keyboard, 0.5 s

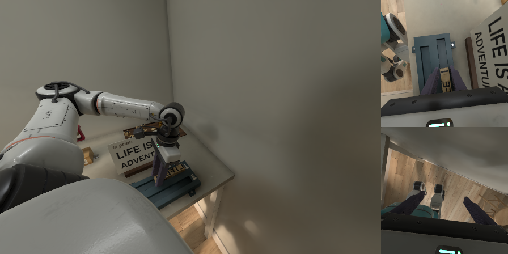R 272 229 -76, 0 100 0, 70 0 -71, 128. L -123 417 286, -29 95 -13, -53 -5 85, 36. Base. Head 45 34. Camera 455, 0 56 83, 100 0 0

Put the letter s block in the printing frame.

L> a1 r38 s1 z3
